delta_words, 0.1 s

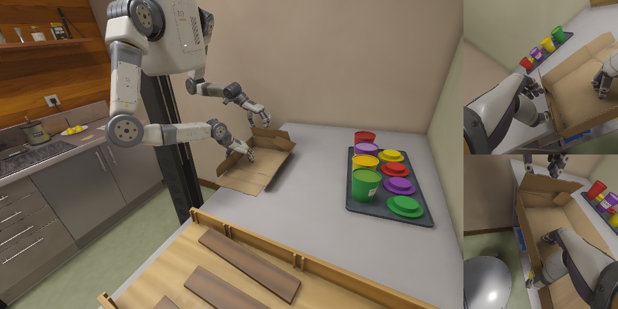R -33 487 840, -15 97 21, 95 9 29, 96, tips 15 -8 123, 21 105 124, 4 106 125, -12 107 121, -28 104 102. L 89 387 963, 18 98 -11, -82 21 53, 43, tips 14 -19 124, 21 -78 125, 4 -78 125, -12 -77 122, -28 -80 109. Base. Camera 512, -6 48 88, 99 13 0

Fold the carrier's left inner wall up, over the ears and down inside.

R left 6 down 15 near 5 tipnear 1 tipleft 4 close 1t499501500i500500500m495494503r500500500l500500500 L left 2 down 12 near 4 tipaway 4 cw 4 tipleft 7 open 1t503500500i500500500m500500500r500500500l500500500 B500500500
